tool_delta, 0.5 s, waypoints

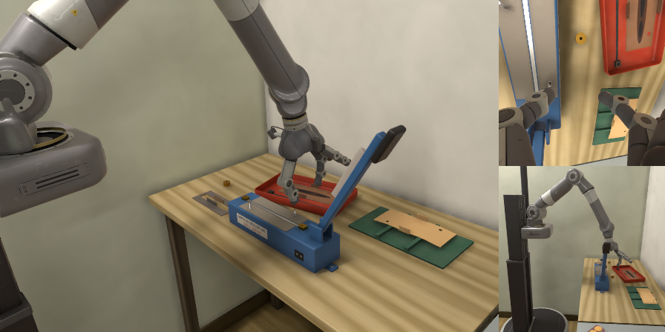R 119 450 940, 16 98 12, 76 -20 62, 67, tips 0 -55 176, 30 125 157, 0 36 178, -30 125 157. Base. Camera 593, -3 38 93, 100 8 0

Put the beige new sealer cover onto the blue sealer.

R455535507495500500466t500521500i500500500m500484500r500500500
